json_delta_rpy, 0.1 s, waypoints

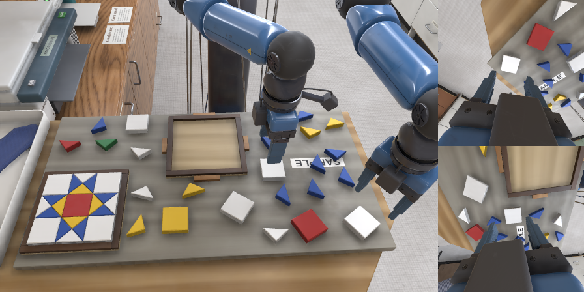R 508 65 126, 0 -1 -100, -99 -12 0, 63. L 636 255 130, -1 0 -100, -77 -64 1, 63. Base. Camera 957 -54 669, -63 2 -77, 0 100 2

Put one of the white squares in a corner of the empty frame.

{"right": {"position": {"x": -4.3, "y": 18.2, "z": 1.0}, "rotation": {"roll": 0.5, "pitch": 0.0, "yaw": -4.0}}, "left": {"position": {"x": 0.7, "y": 3.0, "z": -4.4}, "rotation": {"roll": 0.5, "pitch": 0.0, "yaw": -2.5}}, "base": {"forward": -0.3, "left": 0.2, "turn_left": 0.0}}
